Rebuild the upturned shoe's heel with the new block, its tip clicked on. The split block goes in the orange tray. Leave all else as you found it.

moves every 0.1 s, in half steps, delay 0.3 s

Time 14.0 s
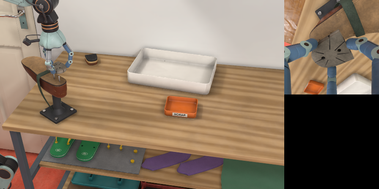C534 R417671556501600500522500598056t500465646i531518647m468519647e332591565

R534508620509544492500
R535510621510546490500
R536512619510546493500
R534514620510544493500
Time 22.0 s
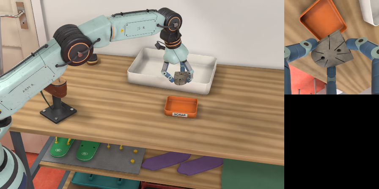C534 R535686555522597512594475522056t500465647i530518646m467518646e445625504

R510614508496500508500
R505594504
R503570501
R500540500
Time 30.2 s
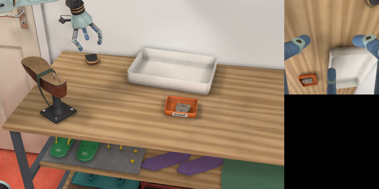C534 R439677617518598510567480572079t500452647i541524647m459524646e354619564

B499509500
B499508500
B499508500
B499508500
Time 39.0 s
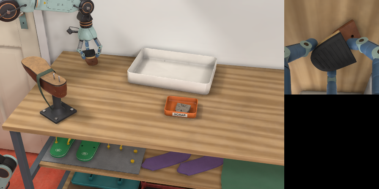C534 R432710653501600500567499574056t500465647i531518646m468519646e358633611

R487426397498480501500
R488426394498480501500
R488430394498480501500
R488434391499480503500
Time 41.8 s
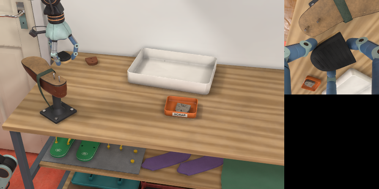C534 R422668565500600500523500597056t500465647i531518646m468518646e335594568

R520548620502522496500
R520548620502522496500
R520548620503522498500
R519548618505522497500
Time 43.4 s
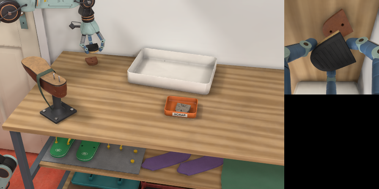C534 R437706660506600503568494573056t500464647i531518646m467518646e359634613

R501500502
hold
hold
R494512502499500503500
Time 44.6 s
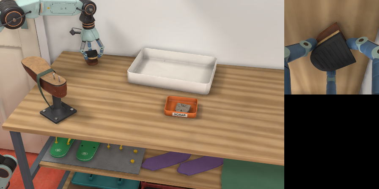C534 R434718664501600501568499573056t500464647i531517646m467518646e360643617

R500512500
hold
Ri494494498m510491496
hold
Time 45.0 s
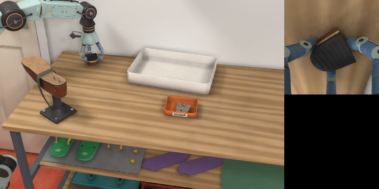C534 R433722664500600500568500573056t500464647i531517646m467518646e361646618

hold
Rt500505499i497498499m505495499
Rt500501500i500501500m500500501
Rt500498500i502502500m498501500
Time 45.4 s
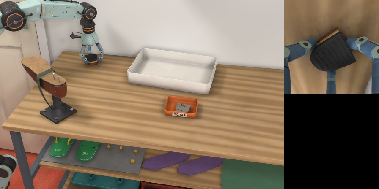C534 R433723664500600500568500573056t500464647i531517646m468518646e361646618

Rt500496500i503502500m497502500
hold
Rt500498500m498501500
Rm500501500
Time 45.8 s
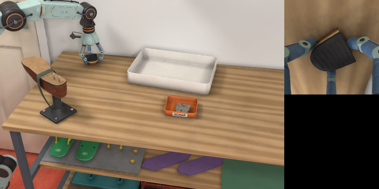C534 R433723664500600500568500573060t500462647i533518646m466519647e361646618

hold
R500502500
Ri501501500
R500504500
R500508500
R500508500
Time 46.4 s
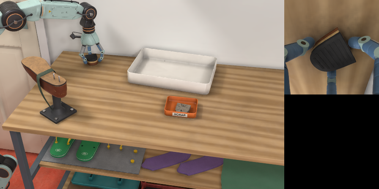C534 R433723664500600500568500573064t500460647i535520646m465520646e361646618

hold
hold
hold
Rt500505500i496498500m504498500
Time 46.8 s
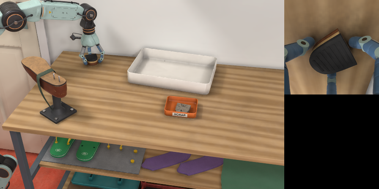C534 R433724664500600500568500573065t500460647i535520646m465520646e361646618

R502498499
Rt500506500i496498500m504497500
Rt500501500i496498500m500499500
Rt500502499i499499500m502498500
Rt500506498i495497498m506496498
Rt500510497i491494497m511494497
Rt500511497i489493497m513493496
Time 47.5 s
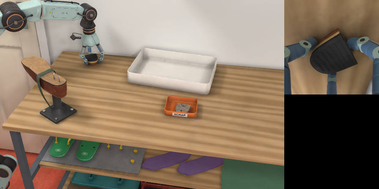C534 R433724664500600500568500573059t500464647i532519647m467520647e361647618

Rm512493497
Rt500509498m511492497
R500496500i490494497
R498480494
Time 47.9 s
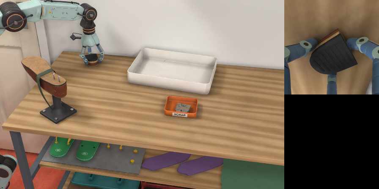C534 R433724664500600500568500573056t500465646i531518646m469519646e361647618

R496458483
R494440456500496500500
R490428426500494500500
R486422405498490501500
R483418395498486501500
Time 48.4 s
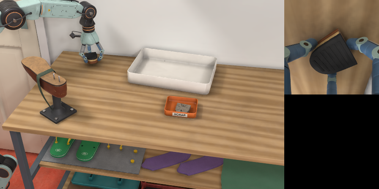C534 R433720662500600500568500573056t500465646i531518646m468519646e360642616

R483418390498482501500
R484418392498482501500
R484418392498482501500
R484418392498480501500
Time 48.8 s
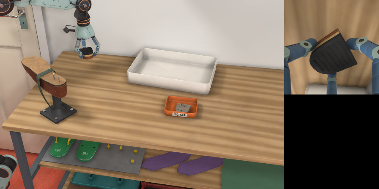C534 R430704644501600500562499578056t500465647i531518646m468519646e355621604

R484422392498480501500
R483426388498480501500
R481434382498482501500
R481444377499482503500
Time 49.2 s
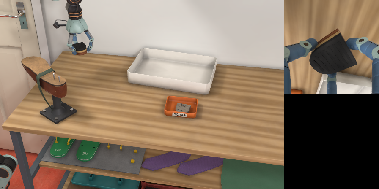C534 R427686620501600500551499586056t500465647i531518646m468519646e346605590

R482456376498480501500
R483466370498480501500
R481482370498482501500
R481494367498484501500
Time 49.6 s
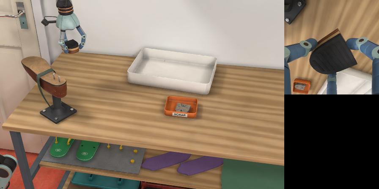C534 R423672595500600501538499592056t500465647i531518646m468519646e338596579

R483506380498490501500
R486516395498494501500
R489526432497496499500
R494528463
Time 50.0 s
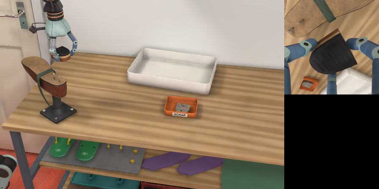C534 R419667567500600501525499597056t500465647i531518646m468519646e332592569

R498518487
hold
hold
hold
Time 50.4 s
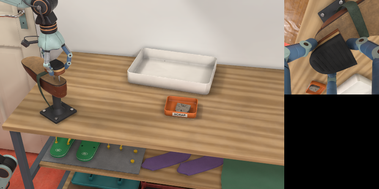C534 R416672551500600501522499598056t500465647i531518646m468519646e331592565

R500502500
R500508500
R498512501
R498512501
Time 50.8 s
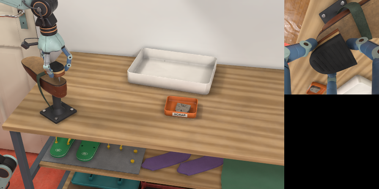C534 R416673550500600500522500598056t500465647i531518646m468519646e332592565

R500514500
R500516500
R500516500m510491497
R500516500
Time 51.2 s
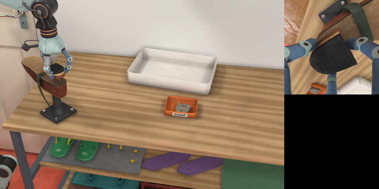C534 R416675551500600500522500598056t500465647i531518646m468519646e332593565

R500514500
R500512500
R500512500
R500510500
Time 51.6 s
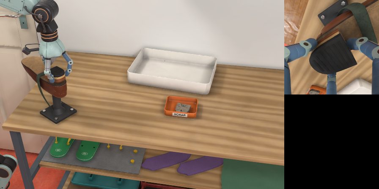C534 R416679551500600500522500598056t500464647i531518646m468518646e333593564

hold
R500502500
hold
hold
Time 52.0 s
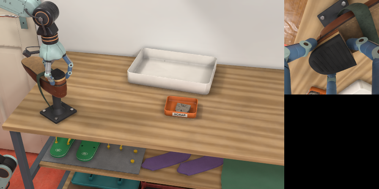C534 R416681551500600500522500598056t500464647i531518646m468518646e333594564

R502500499t500507498i493496498m508494497
R502498499t500502500i498499500m503498500
R500494500t500499500i501500500m499501500
R500486500t500497500i503501500m497501500
R500472500t500496500i503502500m496502500
R500462500m497501500
R500466500501500502500t500497500m499500500
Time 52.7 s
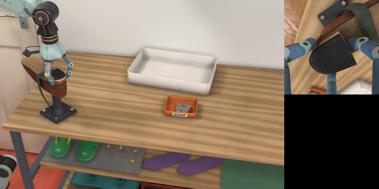C534 R416681551500600500522500598059t500463647i532518646m467519647e333594564

R502476499i501501500
R502488499i501501500m501500500
hold
R500500500m500501500
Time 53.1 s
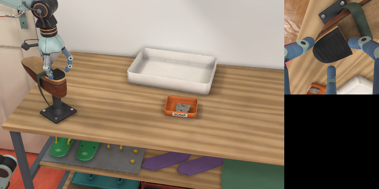C534 R416674550500600500522500598065t500459647i534520646m464520647e332593565

hold
Rt500506500i496497501m505497500
Rt500512500i490494501m510494500
Rt500512500i490494500m510494500
Rt500513500i489494500m510494500
Rt500503499i496497499m504498499
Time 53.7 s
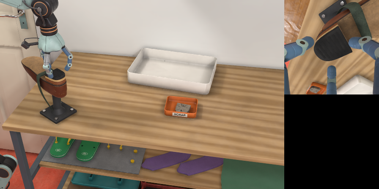C534 R416673550500600500522500598065t500459647i535520646m465520647e332593565

Rt500511496i486492494m514492495
Rt500503499i497498499m502499499
Rt500511497i488493495m512493495
Rt500499502i503502503m498501503
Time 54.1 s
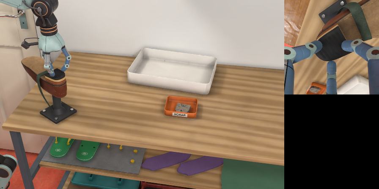C534 R416673550500600500522500598038t500474647i523514647m476514647e332593564

Rt500504499i495497498m506496498
Rt500496502i505503503m495503503
R500504500m497502502
R500508500
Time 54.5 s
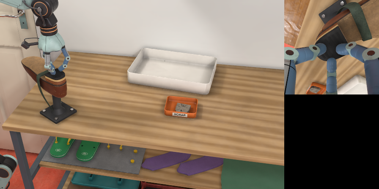C534 R416673550500600500522500598019t500482644i514508643m485509643e332593565

R500510500t500498501
R500510500
R500514500
R500516500
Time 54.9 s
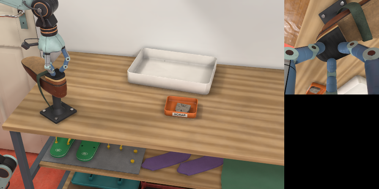C534 R416674550500600500522500598027t500478646i519511646m481511646e332593564

R500516500i501501501m499500501
Rm498500501
Rt500498501
Ri502501501
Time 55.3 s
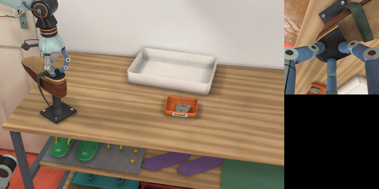C534 R416674550500600500522500598028t500478646i519511646m481511646e332593564

R500514500t500491501i508504501m492504501
R500502500t500477501i520512501m479511500
R500488500t500470500i528516500m472515499
R499468498500500500500t500471499i526515499m473515498
R497448499t500492499i510506499m491505499
R498434501t500504500i498499500m502499501
R501430502i493496501m507497502
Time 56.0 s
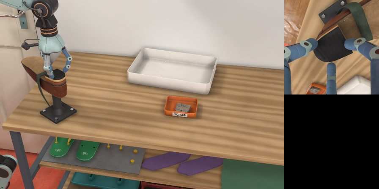C534 R416673550500600500522500598063t500459647i534519647m466519647e332593565

R500440500m506497501
R500456500t500502500m503499500
R500476500
hold
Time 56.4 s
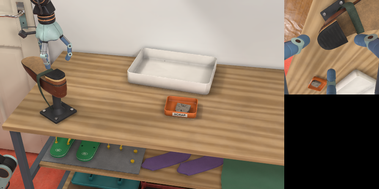C534 R416660550500600500522500598080t500453646i542524646m458524646e330592565

hold
hold
hold
hold
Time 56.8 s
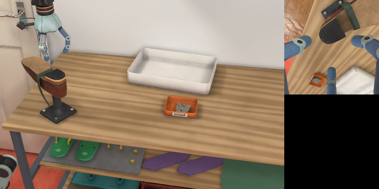C534 R416654550500600500522500598074t500454646i539523647m461523647e330591565

hold
hold
hold
hold
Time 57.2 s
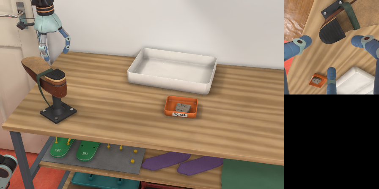C534 R416654550500600500522500598074t500455646i539522647m461523647e330591565

hold
hold
hold
hold
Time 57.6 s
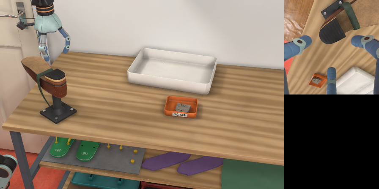C534 R416654550500600500522500598074t500455646i539522647m461523647e330591565

done
